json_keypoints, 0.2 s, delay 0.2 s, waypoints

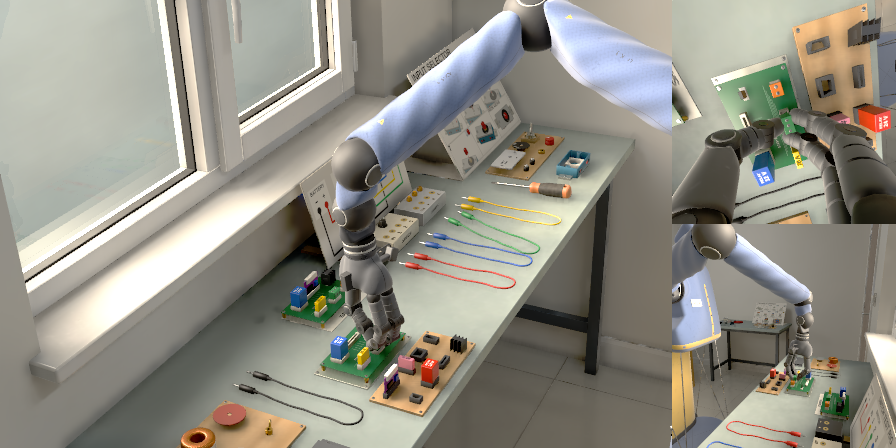R 750 -148 49, -10 -1 -100, -92 37 9, 0, tips 0 -10 175, 15 16 178, -15 9 175. Camera 14 1255 1110, 44 -77 -46, -88 -47 -6
{"arm": {"points": [761.7, -146.6, 168.0, 759.2, -151.8, 47.7, 740.7, -144.3, 49.4], "thumb": [0.0, -10.0, 174.7], "index": [15.2, 16.0, 177.6], "middle": [-15.2, 9.2, 175.3]}}

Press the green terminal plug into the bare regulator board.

{"arm": {"points": [761.2, -146.8, 160.8, 758.8, -151.8, 40.5, 740.2, -144.7, 42.3], "thumb": [0.0, 14.7, 160.9], "index": [15.2, -9.1, 166.6], "middle": [-15.2, -6.6, 168.3]}}
